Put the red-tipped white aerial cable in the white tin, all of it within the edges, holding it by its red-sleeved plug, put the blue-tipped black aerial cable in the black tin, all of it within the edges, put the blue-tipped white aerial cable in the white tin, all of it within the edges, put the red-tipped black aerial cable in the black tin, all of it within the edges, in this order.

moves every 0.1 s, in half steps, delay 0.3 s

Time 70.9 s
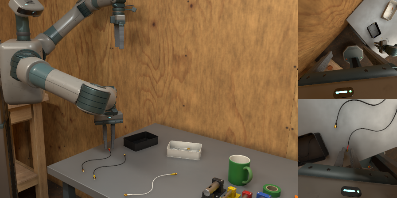C515 R456655598500600500405500469021e454570516 L460543690500600500527500404128e401488751

hold
hold
hold
hold
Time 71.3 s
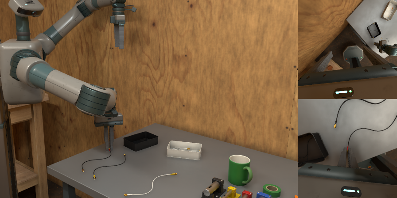C515 R456656599500600500405500469009e453572516 L460543690500600500527500404128e401488751

hold
R497488499502498499500
R497476499
R494456499
R492440498502498499500
R491422497502496499500
R491406497504494500500
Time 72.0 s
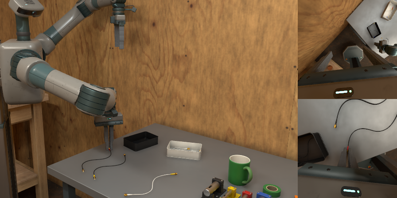C515 R456656598500600500405500468008e453571515 L460543690500600500527500404128e401488751

R490388495504494500500
R487374494504494500500
R487364494504494500500e486430478 Le503502498
R487360494507492500500e484428479 Le502502499
